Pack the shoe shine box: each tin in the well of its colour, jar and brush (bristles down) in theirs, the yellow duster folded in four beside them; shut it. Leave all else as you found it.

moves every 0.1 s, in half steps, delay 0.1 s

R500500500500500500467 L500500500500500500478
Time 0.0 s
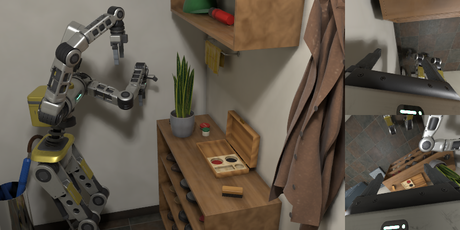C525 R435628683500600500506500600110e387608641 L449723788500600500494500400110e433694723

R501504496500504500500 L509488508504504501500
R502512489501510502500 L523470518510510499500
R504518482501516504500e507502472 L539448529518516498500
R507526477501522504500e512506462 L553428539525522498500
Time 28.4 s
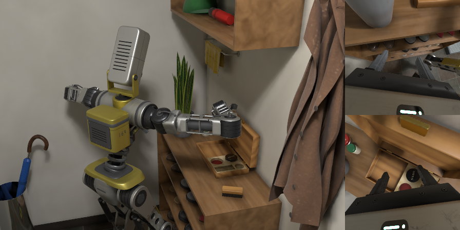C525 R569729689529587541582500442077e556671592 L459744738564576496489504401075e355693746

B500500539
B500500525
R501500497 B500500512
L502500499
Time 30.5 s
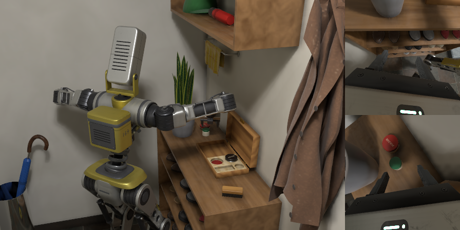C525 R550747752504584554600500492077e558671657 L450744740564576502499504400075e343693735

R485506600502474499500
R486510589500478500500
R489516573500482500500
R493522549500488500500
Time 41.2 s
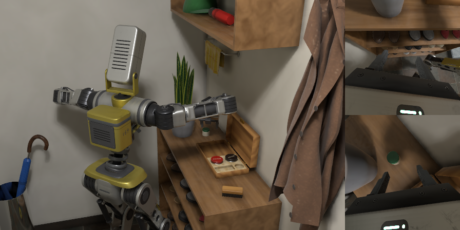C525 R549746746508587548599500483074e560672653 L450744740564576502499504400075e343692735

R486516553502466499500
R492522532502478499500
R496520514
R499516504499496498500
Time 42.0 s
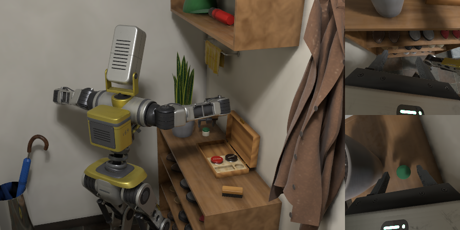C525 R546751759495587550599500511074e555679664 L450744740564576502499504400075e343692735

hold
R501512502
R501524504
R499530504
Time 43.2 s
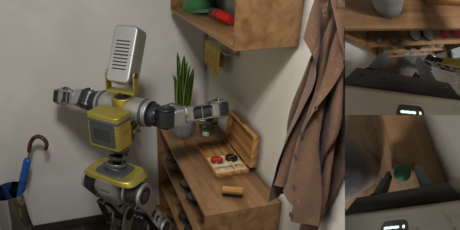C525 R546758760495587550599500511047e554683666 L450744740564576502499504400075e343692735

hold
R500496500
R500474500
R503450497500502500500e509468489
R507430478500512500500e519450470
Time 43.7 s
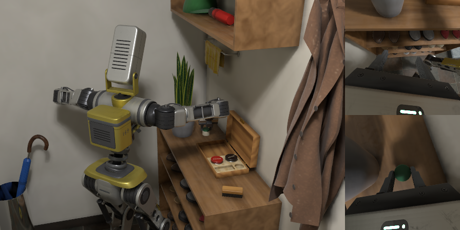C525 R546756759495587549599500511042e554682665 L450744740564576502499504400075e343692735

R515428451500524500500e526442447
R522448423501538502500
R529482399501548502500
R533494394500554500500
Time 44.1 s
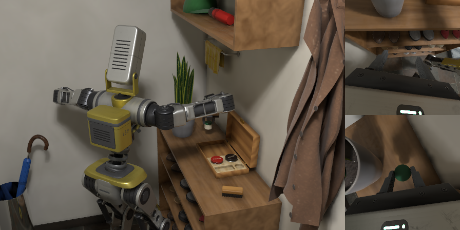C525 R548743752501586550600499498042e559671655 L450744740564576502499504400075e343692735

R535496391498556501500
R537496392498556501500
R539498392500556500500
R543498390500556500500e503506423
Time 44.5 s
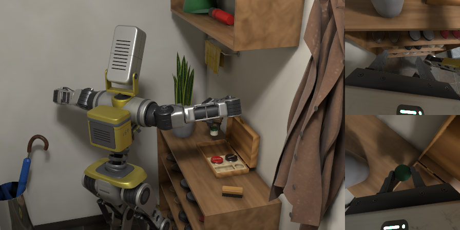C525 R556741726523586545589500455042e563670636 L450744740565576502499504400075e343692735

R543498390498556501500e500506424
R543500390498556501500e496512421
R545500390498556501500e492516420
R544500388498556501500e487518424
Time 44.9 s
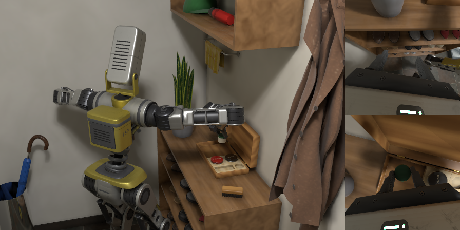C525 R565740703539586532564500423042e563672619 L450744740565576502499504400075e343693735

R544500388500556500500e481520424
R542500388500554500500
R541500391498554501500
R537506399498550501500
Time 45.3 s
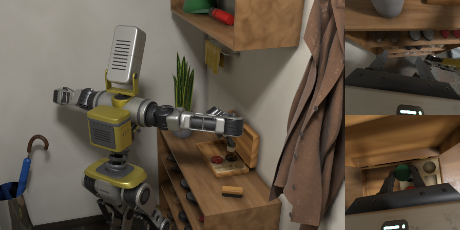C525 R573740682547586517532501405042e559676601 L450744740564576502499504400075e343693735

R531516411498544501500
R521526442499530498500
R511532471499514498500
R505528490
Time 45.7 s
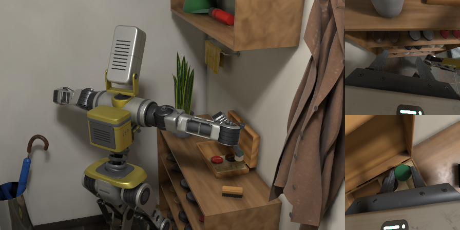C525 R581743660550587499496500400042e555679591 L450744740564576502499504400075e343693735

R501520497500502500500
R498512501
R498508501
hold
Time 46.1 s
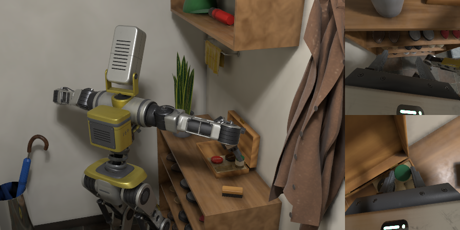C525 R581748659550586497494500400042e555679592 L450744740564576502499504400075e343693735

hold
hold
R501502502
R501506502
R500510500
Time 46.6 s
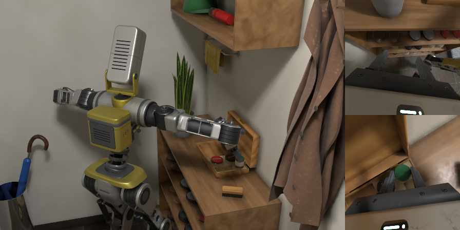C525 R581749659550586497494500400042e555679592 L450744740564576502499504400075e343693735

R498510501
R498512501
R498512501
R500512500
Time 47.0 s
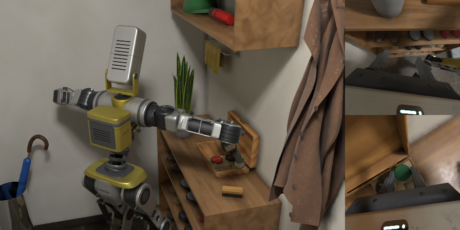C525 R581752659550586497494500400042e556679593 L450744740564576502499504400075e343693735

R500510500
R500510500
R500510500
R500508500
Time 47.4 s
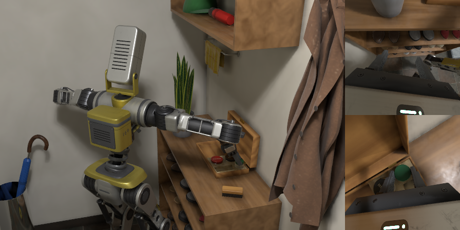C525 R581754659550586497494500400042e556679594 L450744740564576502499504400075e343693735

hold
hold
R500504500501500502514
hold
hold
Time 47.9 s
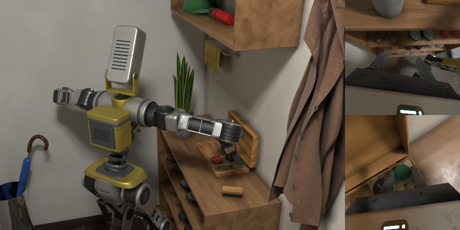C525 R581754659550586497494500400044e556679595 L450744740564576502499504400075e343693735

hold
R499494498
R500476500
R493458504501496502500
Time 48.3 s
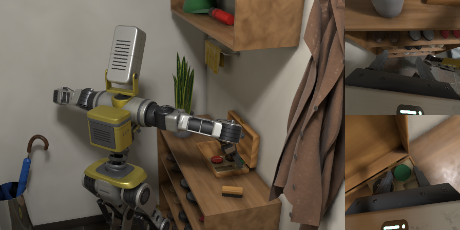C525 R581754659550587497494500400056e556679594 L450744740564576502499504400075e343693735

R474448515499486504500
R453448529499478509500
R433464540496470514500
R428480543497466516500
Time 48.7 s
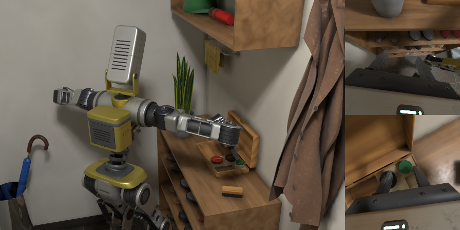C525 R576744662547588501503500400056e555679592 L450744740564576502499504400075e343693735

R440490535498470513500
R458494525499480509500
R479498513499490504500
hold
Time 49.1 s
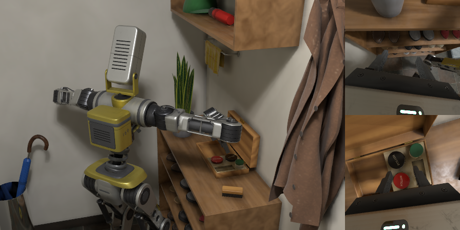C525 R563741670537592509524499403056e557678596 L450744740564576502499504400075e343693735

R500500500
hold
B500500499
B500500492
B500500480
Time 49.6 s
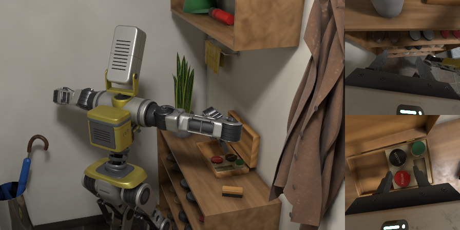C525 R562741671537593509525499403056e557677596 L450744740564576502499504400075e343693735

R501500497 B500500466
L502500499 B500500455
B500500445
B500500437
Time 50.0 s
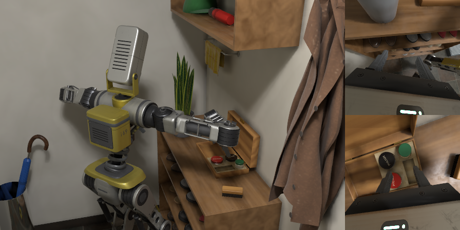C525 R564741658537593506516499401056e552678585 L459744738564576496490504401075e352693743

R499500498 B500500430
L502500499 B500500426
B500500424
B500500424
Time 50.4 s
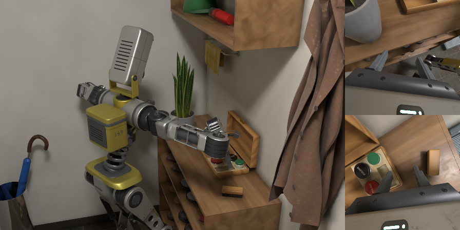C525 R564741631538593498496500400056e537678562 L477744731562576483470504405075e374693758

R500500500500502500500 B500500426
B500500431
B500500438
B500500446
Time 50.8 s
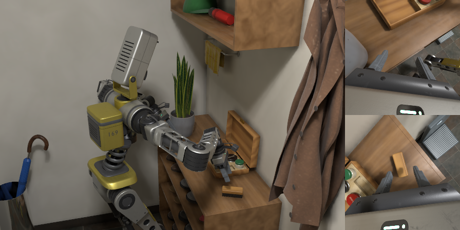C525 R558741603536593490473500404056e517678541 L496744719557576470450504414075e401693769

L498500501 B500500456
B500500468
R501500502 B500500481
R501500502500498500500 L499500503 B500500492
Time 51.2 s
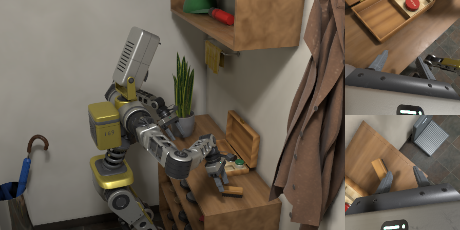C525 R552741587535593485460500408056e502678531 L505744710552576462438504421075e418693772

R501500502
R501500502
hold
hold
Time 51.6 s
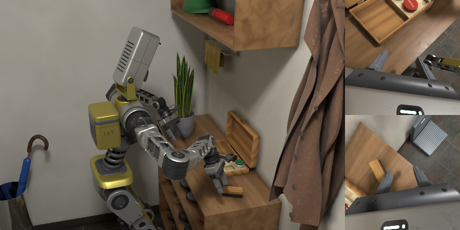C525 R551741585535593485459500409056e500678530 L506744710552576462437504422075e420693773

R501500504500500500510
R510506518500494500500
R523512537501488502500
R540518560501482504500
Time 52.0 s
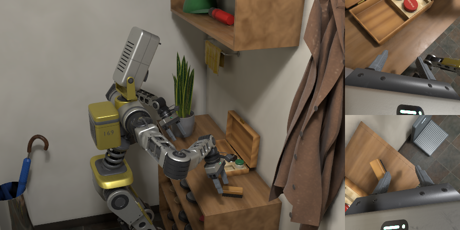C525 R552741587535593485461500408066e502677531 L506744710552576462437504422075e420693773

R549520576501478504500
R547524575501478504500
R538524563501480502500
R524526540503486501500
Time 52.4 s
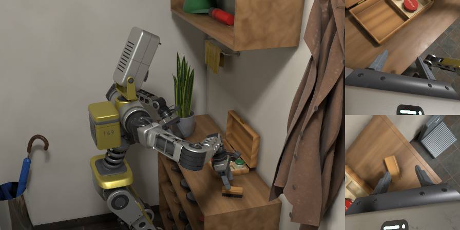C525 R561746601534594491475499403066e517675542 L506744710552576462437504422075e420693773

R514524523502492499500
R505520509
R503516503
R501512502
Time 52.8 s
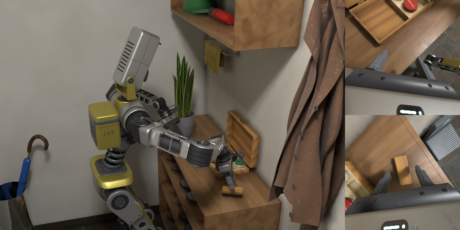C525 R565751607534594494482500402066e523676547 L506744710552576462437504422075e420693773

R500506500
R500502500
hold
hold
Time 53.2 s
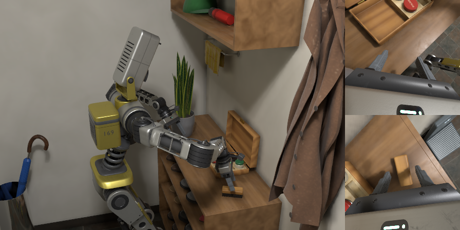C525 R565753608534594494482500402066e523677547 L506744710552576462437504422075e420693773

hold
R499514498e506498504
R501528497
R502532499
R500530500501500502500
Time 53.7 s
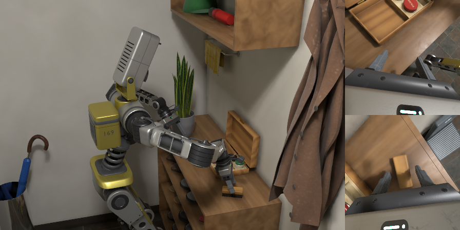C525 R565757607534594494482500402066e524677548 L506744710552576462437504422075e420693773

R500518500
hold
R500500500
hold
R500500500500500500462
hold
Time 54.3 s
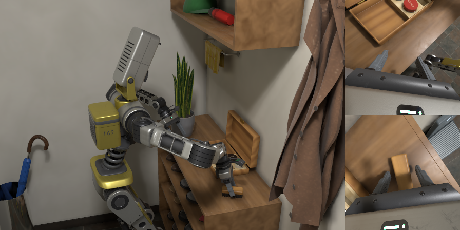C525 R565760607534594494482500402066e524678549 L506744710552576462437504422075e420693773

hold
hold
R500496500
R500478500
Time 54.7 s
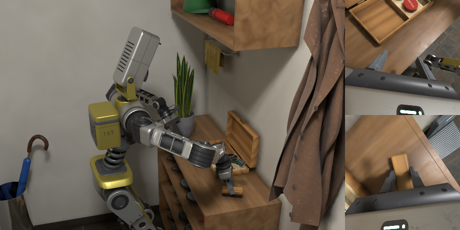C525 R565760607534594494482500402039e524678549 L506744710552576462437504422075e420693773

R501456502
R500436519500496500500
R496428539500490500500
R495446567500482500500e526476533
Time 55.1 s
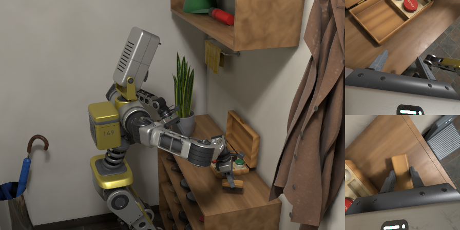C525 R565749610534594495484500401039e524676548 L506744710552576462437504422075e420693773

R493472591500474500500e543478557
R493490604500472500500
R494496606500472500500
R493498604500472500500
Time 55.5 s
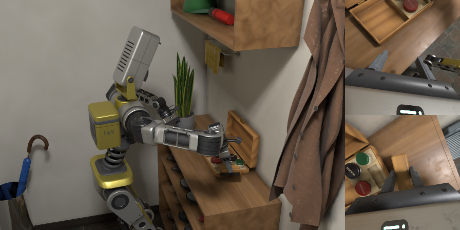C525 R564743627534594500500500400039e531672559 L506744710552576462437504422075e420692773

R492498602500472500500
R492506589502476499500e525500568
R494516570502482499500e517502557
R497524541500488500500
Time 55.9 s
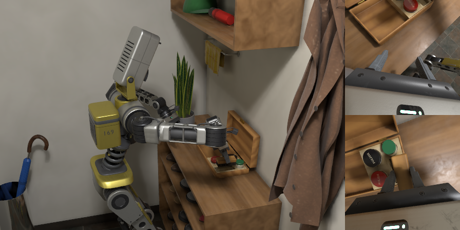C525 R562744650533594507521500402039e539672575 L506744710552576462437504422075e420692773

R498526520
R500520506
R500516500
R500512500
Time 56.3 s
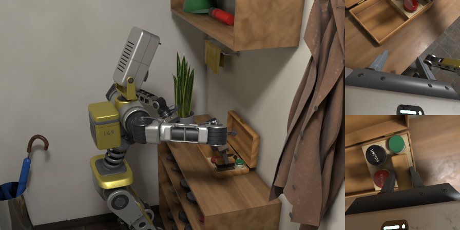C525 R562749654533594508525500403039e540674581 L506744710552576462437504422075e420693773

R500506500
R500502500
hold
hold
hold
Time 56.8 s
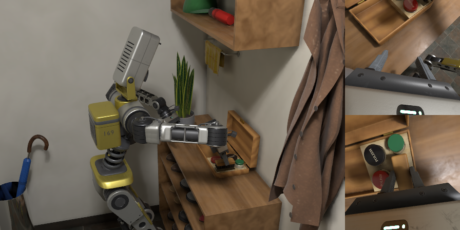C525 R562751654533594508525500403039e541675582 L506744710552576462437504422075e420693773

R500502500
R500506500500498500500
R501510502
R501512502500498500500
R501512502
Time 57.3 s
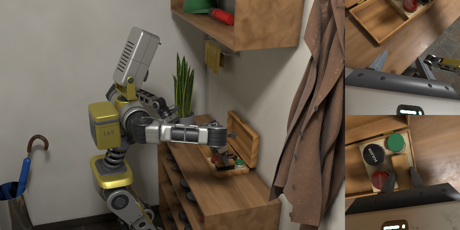C525 R562752654533594509526500403039e541676582 L506744710552576462437504422075e420693773

R500512500
R500510500
R500510500
R500512500
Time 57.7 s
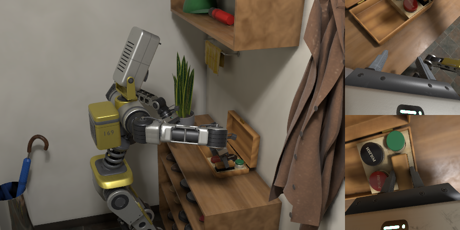C525 R562754655533594509526500403039e541677582 L506744710552576462437504422075e420693773

R500510500
R500506500
hold
hold
R500502500500500500513 L500500500500500500475
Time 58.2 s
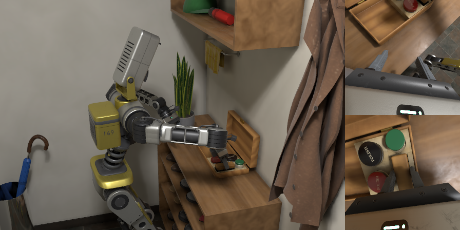C525 R562756655533594509526500403039e541678583 L506744710552576462437504422075e420692773

hold
hold
hold
R500494500 L495500504501500497500
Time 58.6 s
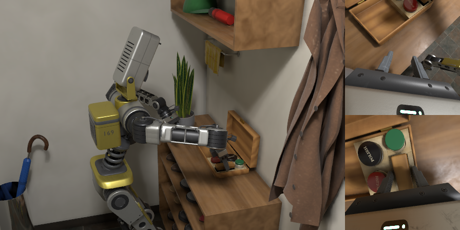C525 R562757655533594509526500403052e541679583 L506744710552576462437504422050e420693773

R500472500 L480504517504502492500
R500444500501496497500 L461508534507502485500
R504418505502484489500 L441510550511502477500
R509406508502472482500e491450473 L431510557516504471500
